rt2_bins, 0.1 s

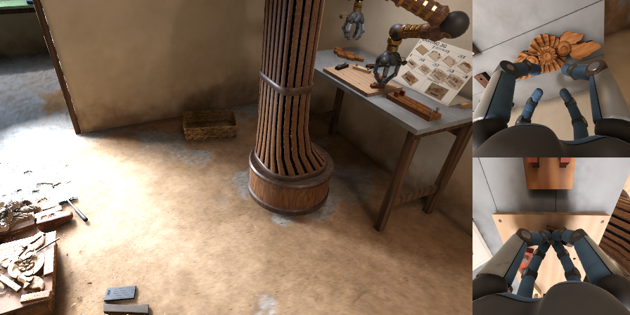R 446 -190 69, 0 1 -100, -72 70 0, 11, tips 0 -14 179, 15 0 179, 0 16 179, -16 -1 179. L 686 434 143, 0 0 -100, -44 90 0, 62, tips 0 41 179, 41 0 179, 0 -41 179, -41 0 178. Base. Camera -1059 -1568 808, 31 75 -58, 93 -37 1

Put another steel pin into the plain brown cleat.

0 128 128 127 128 128 128 255 128 128 128 128 128 128 128 128 128 128 128 128 128 128 128 128 128 128 174 128 128 128 128 128 128 128 128 128 128 128 128 128 128 128
